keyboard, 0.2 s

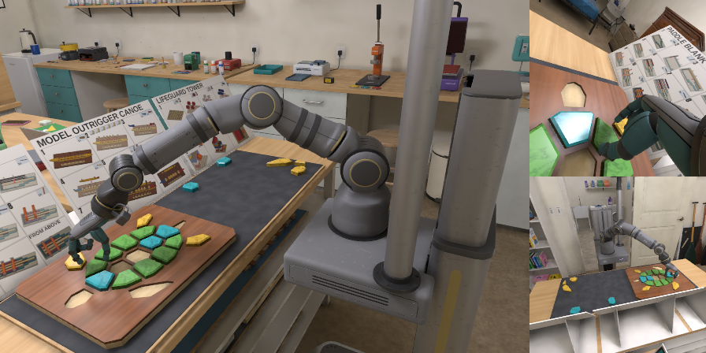R -404 525 702, 0 100 0, -98 0 -21, 27, tips 13 12 105, 12 66 105, 5 36 61. Base. Camera 589, -2 44 90, 100 4 0

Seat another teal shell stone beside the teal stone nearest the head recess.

> d3 r8 w9 e3 z10 thumb 0 -8 0 index 0 10 0
